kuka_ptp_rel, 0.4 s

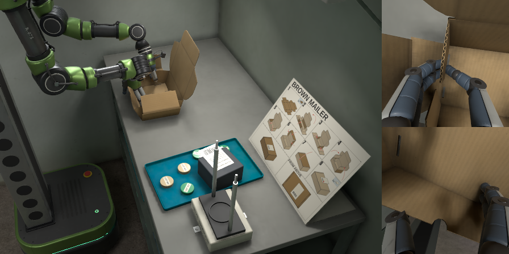R joints -14 1 82 45 -89 75, 429 -43 824, 4 11 -99, 40 -91 -8, 126, tips 0 -74 146, 12 74 146, -12 75 146. L joints -16 10 74 31 -68 89, 557 58 839, 25 12 -96, -5 -99 -13, 0, tips 0 6 144, 12 -7 145, -12 -7 147. Torso joints 751. Base. Camera 175 -1364 1814, 28 70 -66, 93 -37 0

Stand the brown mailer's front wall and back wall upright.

R: PTP_REL {A1 -0.01, A2 0.10, A3 -0.12, A4 0.00, A5 -0.01, A6 0.03}
R: GRIP(117.5)
R: SET_middle({middle_x 0.0, middle_y -1.6, middle_z -0.3})
L: PTP_REL {A1 -1.22, A2 -1.66, A3 -2.29, A4 -0.61, A5 6.20, A6 -2.13}
L: SET_thumb({thumb_x 0.0, thumb_y 1.0, thumb_z 1.4})
